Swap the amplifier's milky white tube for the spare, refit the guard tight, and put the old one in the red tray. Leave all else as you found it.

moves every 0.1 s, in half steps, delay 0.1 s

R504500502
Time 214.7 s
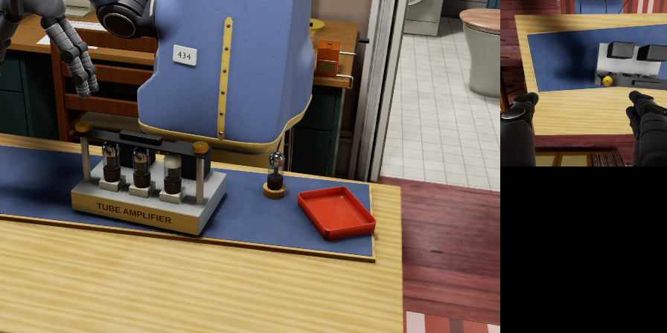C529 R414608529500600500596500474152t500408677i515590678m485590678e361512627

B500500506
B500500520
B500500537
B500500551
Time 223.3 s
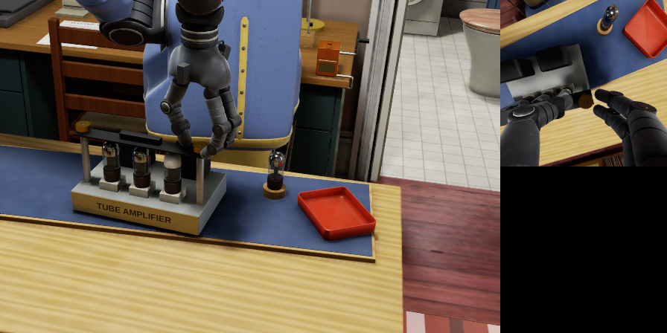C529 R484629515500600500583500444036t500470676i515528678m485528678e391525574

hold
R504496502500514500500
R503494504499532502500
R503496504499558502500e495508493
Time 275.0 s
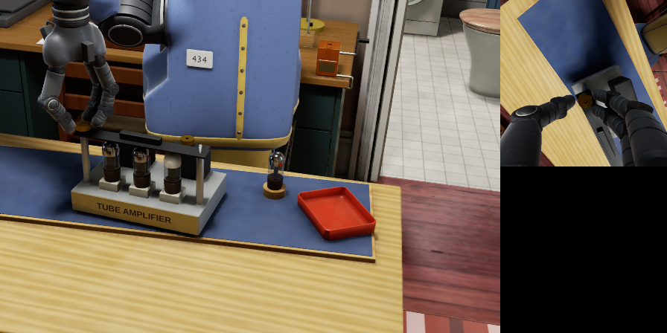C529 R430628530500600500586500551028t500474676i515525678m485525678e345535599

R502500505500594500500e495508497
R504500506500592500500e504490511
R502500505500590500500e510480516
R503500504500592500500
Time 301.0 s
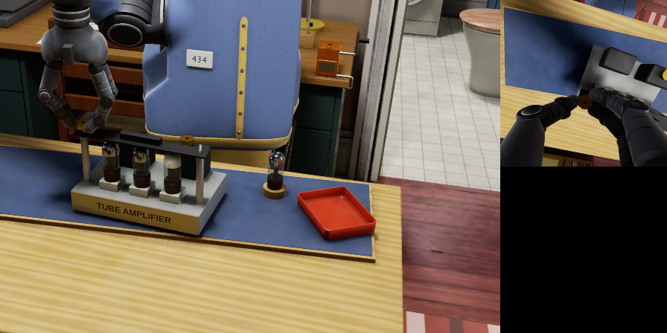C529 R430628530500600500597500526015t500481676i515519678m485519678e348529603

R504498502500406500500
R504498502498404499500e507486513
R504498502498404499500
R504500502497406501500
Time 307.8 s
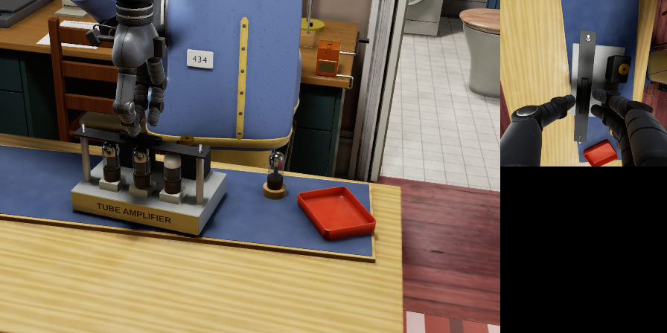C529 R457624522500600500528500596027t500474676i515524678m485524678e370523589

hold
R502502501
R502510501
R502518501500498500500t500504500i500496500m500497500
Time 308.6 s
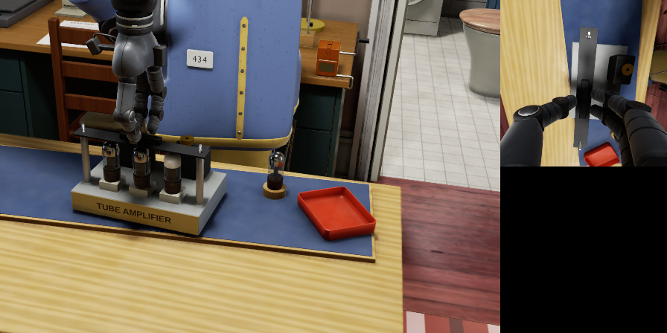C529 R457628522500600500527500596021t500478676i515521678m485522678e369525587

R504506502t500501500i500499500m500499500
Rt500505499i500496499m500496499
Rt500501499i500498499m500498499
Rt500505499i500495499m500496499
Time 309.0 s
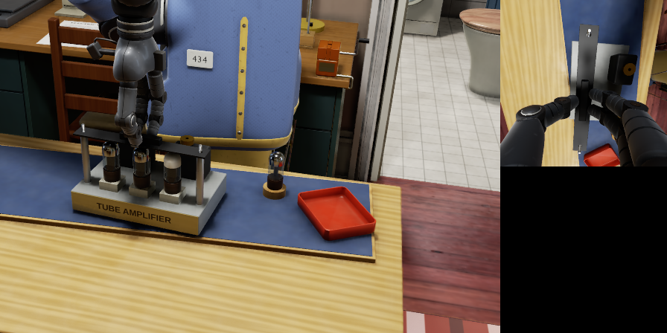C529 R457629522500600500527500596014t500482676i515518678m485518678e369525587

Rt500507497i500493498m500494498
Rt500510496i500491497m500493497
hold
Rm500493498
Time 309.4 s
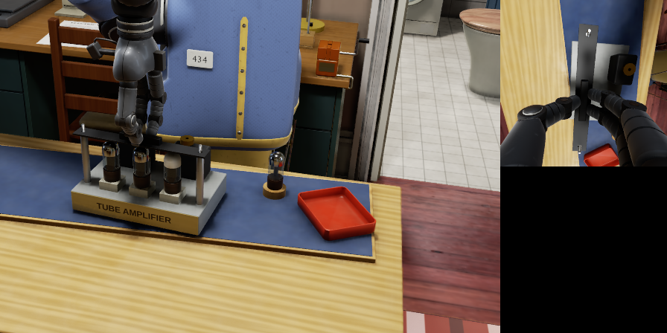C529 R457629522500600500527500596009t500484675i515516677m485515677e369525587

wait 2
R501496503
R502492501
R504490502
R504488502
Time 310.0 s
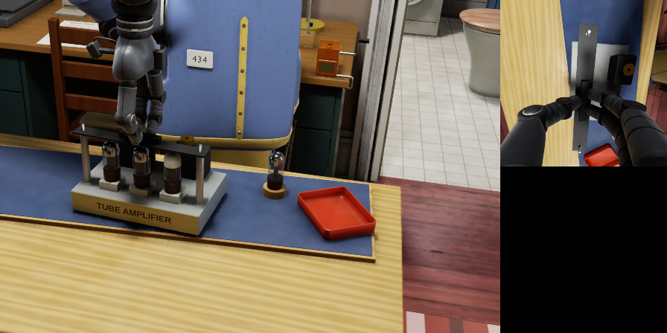C529 R457628522500600500527500596009t500484675i515515677m485515677e369525587

R504488502
R502492501
R501496503
hold
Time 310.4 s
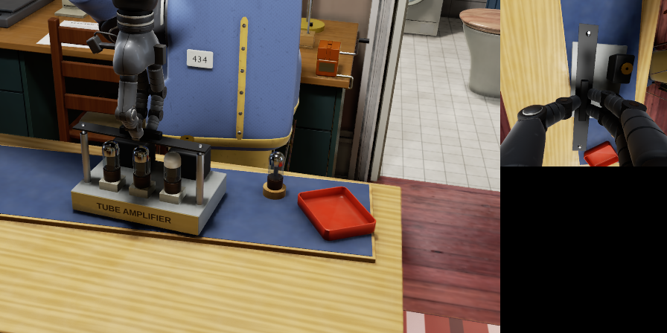C529 R458626522500600500527500596009t500484675i515515677m485515677e369524588

hold
R502478501
R500462496e513478518
R492478467
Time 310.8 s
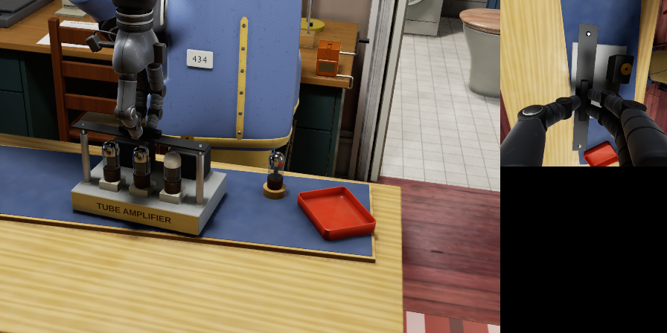C529 R457622522500600500527500596009t500484675i515515677m485515677e370522590

R485510437
R479546420
R478570422e512532453
R481580430e510536453
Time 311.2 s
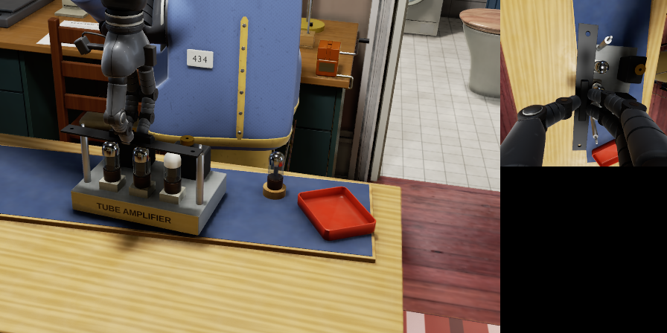C529 R454628508500600501527499596009t500484675i515515677m485515677e373527582

R482582437e508540453
R483586440
R486588444
R487592451
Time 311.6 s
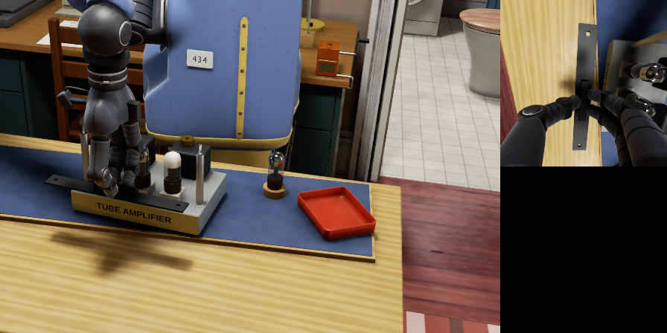C529 R449646494500600501527499596009t500484675i515515677m485515677e375536571

R489590459e495560453
R494578472e484566456
R498566486
R500550496497502501500
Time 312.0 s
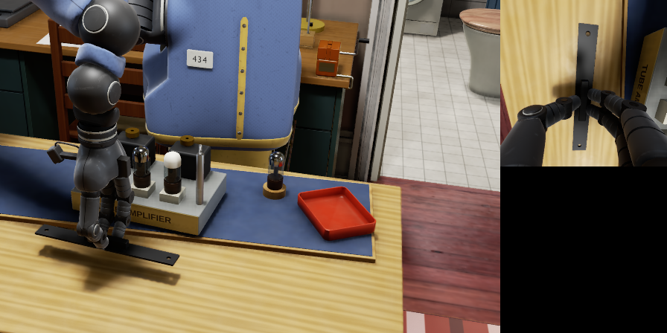C529 R447664486500600501527499596009t500484675i515515677m485515677e373549562

R502534501
R504518502
R503512504
hold
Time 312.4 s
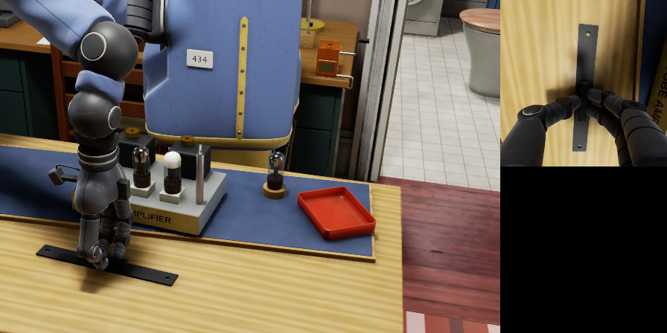C529 R447670485500600500528500596009t500483675i515515677m485515677e373552560

hold
R501504503t500507498i500495499m500495498
R501500503t500502499i500498499m500498499
Rt500499500i500501500m500501500
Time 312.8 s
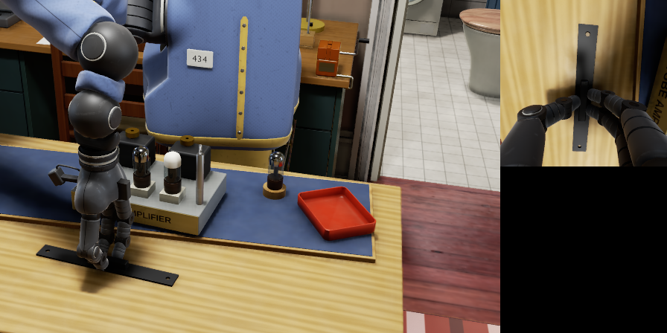C529 R447670485500600500528500596010t500483676i515515677m485515677e373552560

Rt500498500i500502500m500502500
Rt500497500i500504500m500504500
Rt500497500i500504500m500504500
R502500501i500504500
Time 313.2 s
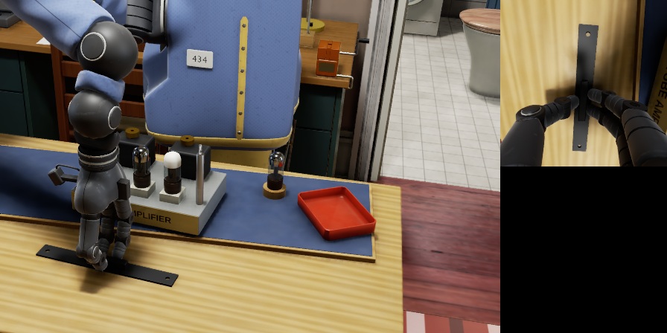C529 R447670485500600500528500596016t500479676i515518677m485518677e373552560

Ri500503500m500503500
Rt500498501i500503501m500503501
R501498503t500495501i500506501m500506501
R501484503t500491501i500509501m500509501
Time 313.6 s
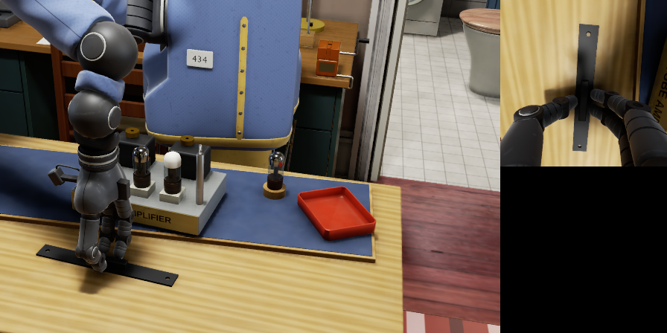C529 R447669485500600500528500596025t500476676i515523678m485523678e373552560

R504464502
R506436505
R508414511e511454528
R514406521e515448532
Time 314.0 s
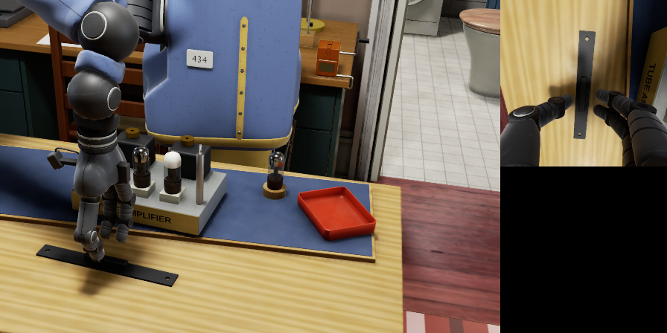C529 R448654487500600499528500596038t500469677i515529678m485529678e373545565

R523406529e517450533
R533412541e516452530
R542420550e516454530
R548430560
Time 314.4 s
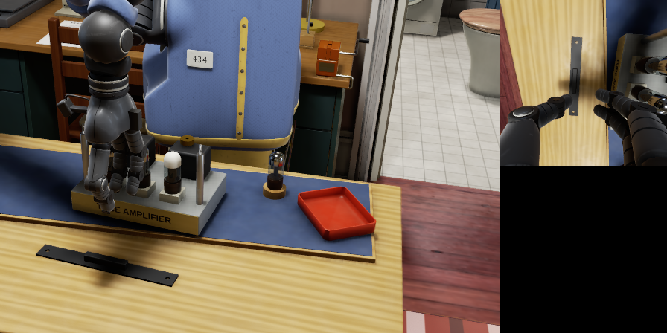C529 R454638494500600499528501596038t500469677i515530678m485529678e376535572

R552440566e524450537
R554452571e528442543
R557464573e523456534
R552482566e512480517
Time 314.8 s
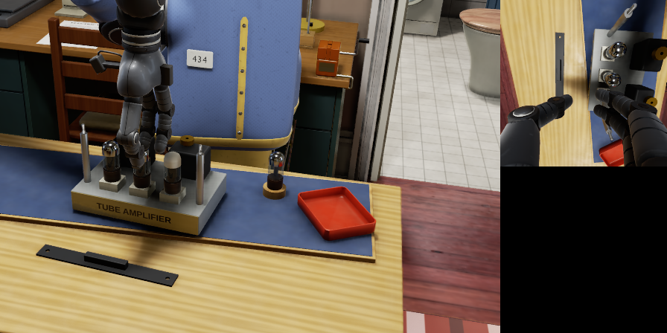C529 R465627509499600499528501596038t500469677i515530678m485529678e381524580

R544500555e504494504
R530516538
R517526520
R507520508
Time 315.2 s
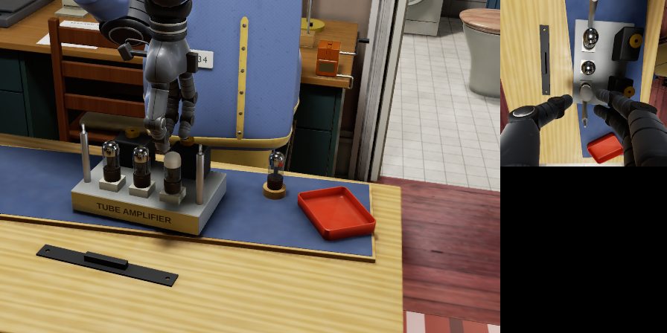C529 R472629517499600499528501596038t500469677i515530678m485529678e381524580

hold
hold
hold
R501514503
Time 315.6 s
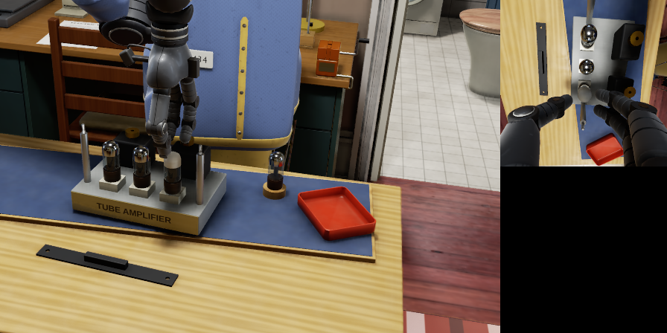C529 R472630518500600500528500596038t500469677i515530678m485529678e381525579

R501530503
R501540503
R504540502t500505500i500496500m500496500
R504534502t500506500i500495500m500495500e496512489
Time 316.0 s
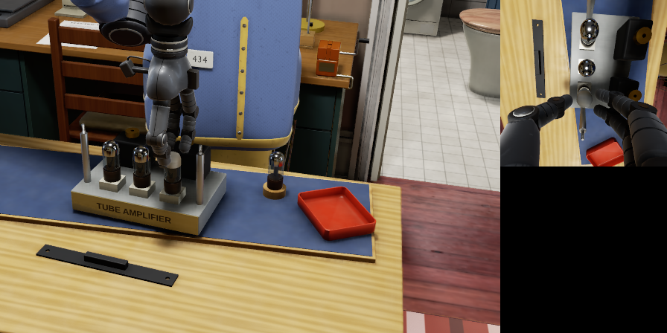C529 R472638518500600500528500596034t500471677i515528678m485528678e380528576

R503524504i500495500m500495500e498506495
R501512503t500503499e496504498
Rt500509497i500493498m500493498e497502501
Rt500500499i500499500m500499500
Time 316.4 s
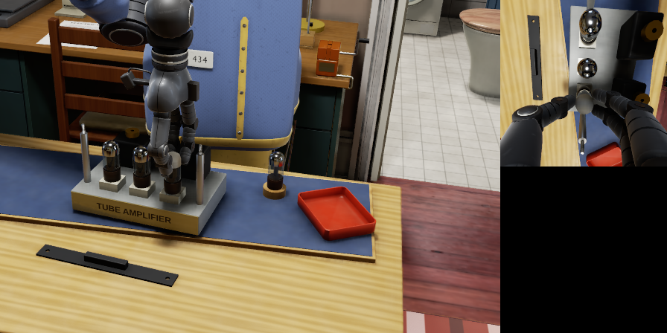C529 R472641518500600500528500596025t500476676i515523678m485523678e380529575

Rt500498500i500497500
R503500504t500498501i500497501
Rt500499501i500500501
Rt500507498i500496498m500494498
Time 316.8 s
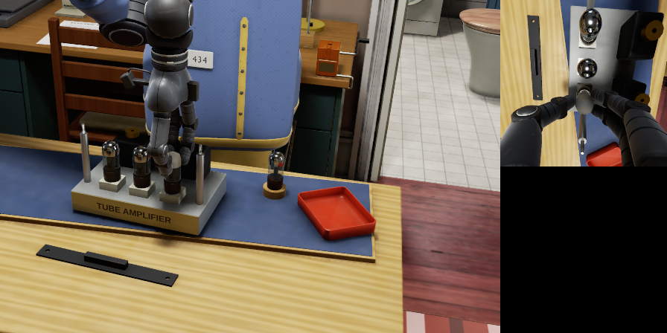C529 R472640518500600500528500596025t500475677i515520678m485523678e380529575

Rt500516495i500490496m500487496
hold
Rt500514495i500491497
Ri500491497m500488496
Rt500514495i500490497
Rm500487496
Rt500515494
hold
R504496502
R504492502
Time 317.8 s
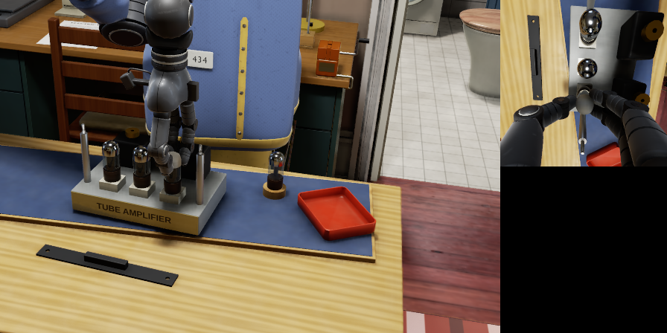C529 R472640518500600500528500596019t500478676i515518677m485521678e380529575

R502486501
R501488503t500517493i500489496m500485495
R501490503i500488496
R501490503t500518493
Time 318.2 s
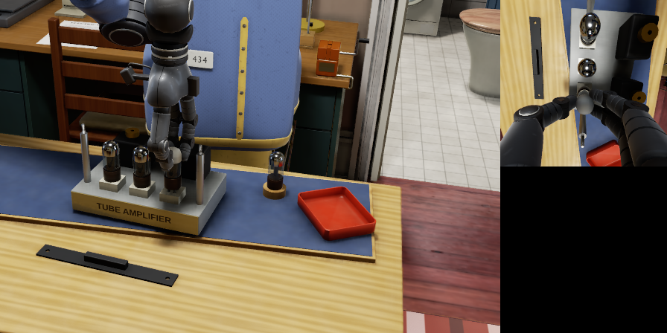C529 R472637518500600500528500596019t500478676i515518677m485521678e380528576

R502492501m500484495
hold
R503500504
hold
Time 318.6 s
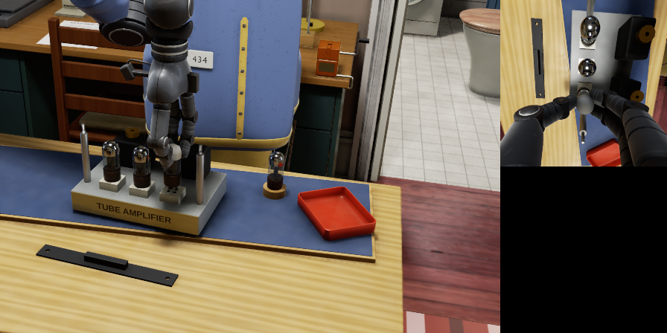C529 R472637518500600500528500596019t500478676i515518677m485521678e380528576

Rt500518493i500487495m500483494
R502486501
R504464502500502500500t500519492i500486495
R507436504500506500500e511468528
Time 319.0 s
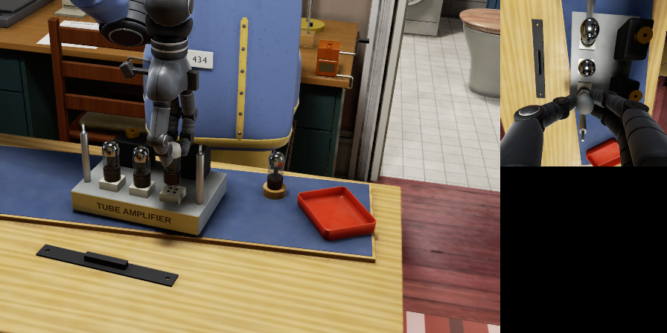C529 R472633518500600500528500596019t500478676i515518677m485521678e380527578

R512414504500508500500m500483493e521458535
R525400504500510500500e534454535
R541402503500512500500e557440542
R564422505499512502500e580440537
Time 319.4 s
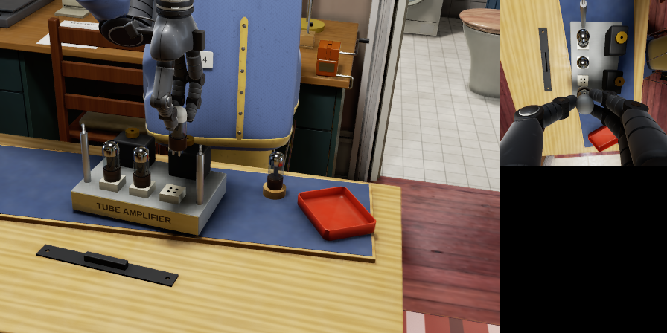C529 R476613518501600500535500594019t500478676i515518677m485521678e387516586

R589450509499512502500e585460513
R604486511502510501500e580488484
R606514511500510500500e572504467
R605534510500512500500e567516460
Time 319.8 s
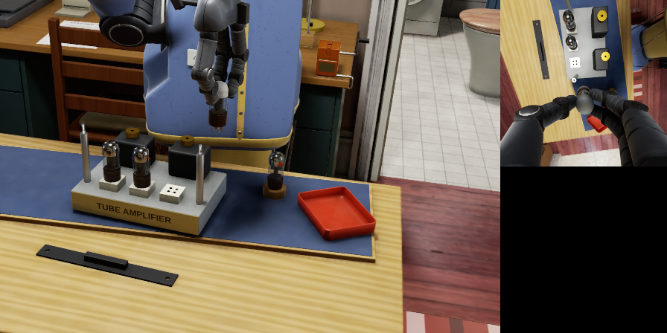C529 R497608520499600500543500590019t500478676i515518677m485521678e405512584

R601542512501512498500e564522456
R599550511501512498500e561526454
R596554510498510499500
R595562511498510499500
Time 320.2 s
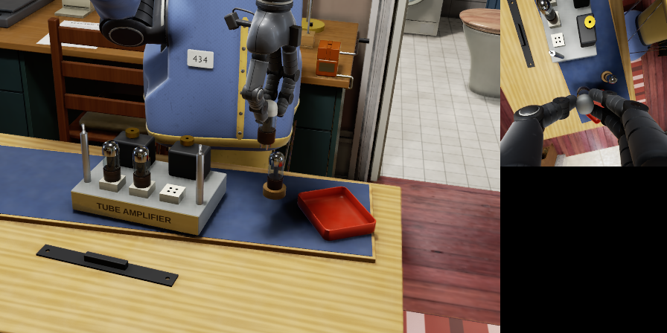C529 R518618522499600500551500586019t500478676i515518677m485521678e421517575

R593564511499512497500
R589566511499512497500
R585568509500512500500e567538464
R576566509500510500500e563536469
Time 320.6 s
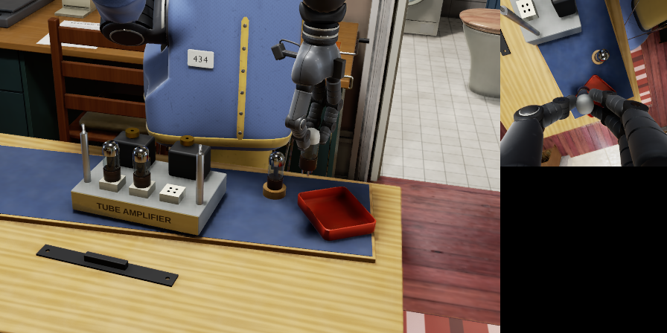C529 R537632524499600500558500581019t500478676i515518677m485521678e436525565

R565562508499508497500e550536471
R544552506499506497500
R526546506498506499500
R514528503
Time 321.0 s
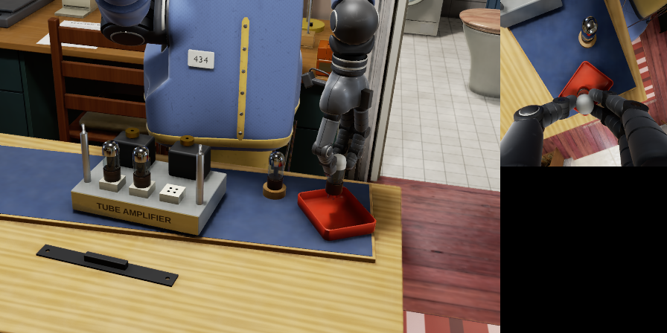C529 R548644525499600500562500578019t500478676i515518677m485521678e445532560

R505514503
R501502503
hold
hold
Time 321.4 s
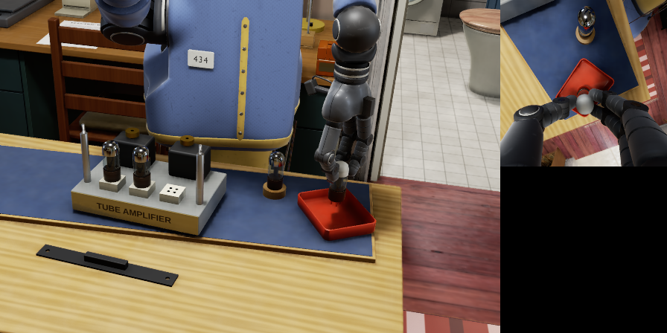C529 R548645525500600500563500578019t500478676i515518677m485521678e445533559

hold
hold
hold
R500502500
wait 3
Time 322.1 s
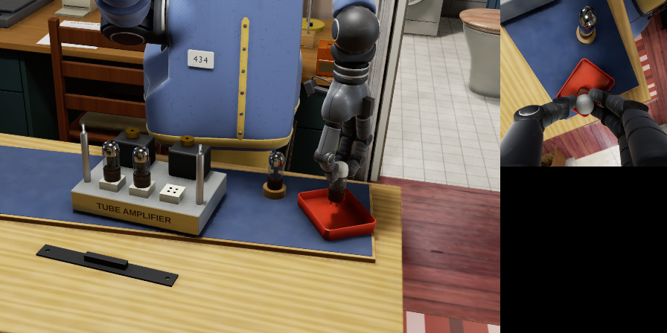C529 R548646524500600500563500578019t500478676i515518677m485521678e445533559

R503504504
R503508504
R501512503
R501512503
R501512503
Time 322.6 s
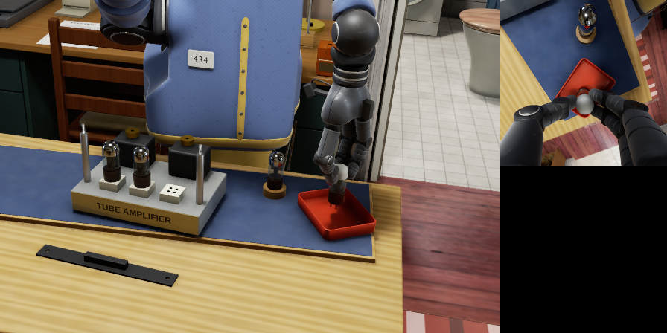C529 R548648525500600500563500578019t500478676i515518677m485521678e445534558

R501512503
R502514501
R504514502
R504512502
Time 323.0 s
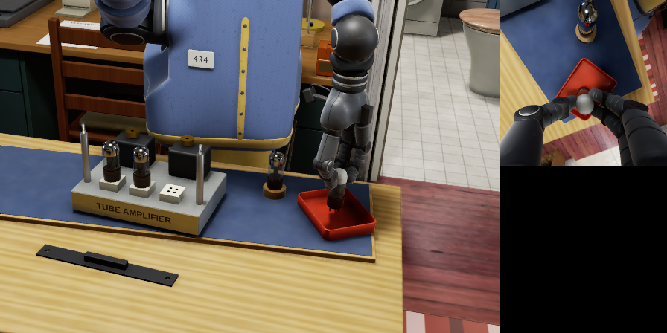C529 R548650525500600500563500578019t500478676i515518677m485521678e445536557

R501512503
R501512503
R501512503
R502512501
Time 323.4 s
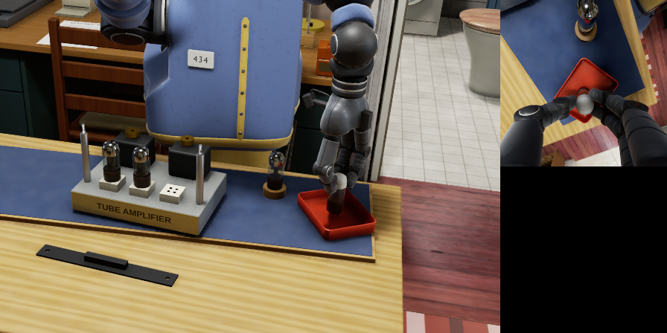C529 R548653525500600500563500578018t500478676i515518677m485521678e445537556

R502512501
R501500503
hold
hold
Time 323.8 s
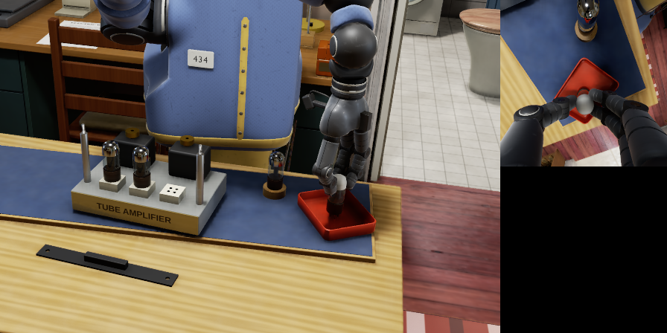C529 R548653525500600500563500578018t500478676i515518677m485521677e445538556

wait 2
Ri500488495m500482493
Rt500511496i500492497m500489496
Rt500502500i500499500m500498500
Rt500499500i500501500m500501500
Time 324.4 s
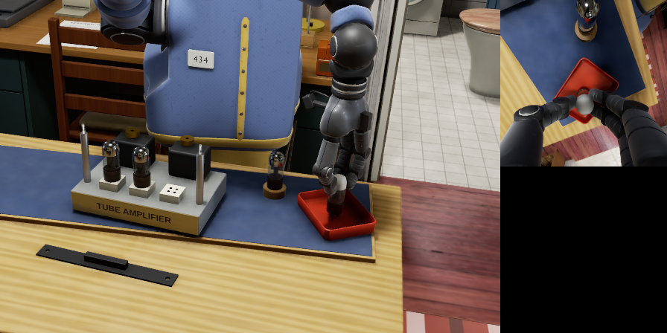C529 R548652525500600500563500578020t500477676i515518678m485522678e445537556

Rt500498500i500503500m500503500
Rt500497500i500504500m500503500
Rt500494500i500509500m500506500
Rt500494500i500510500m500507500
Ri500509500m500507500
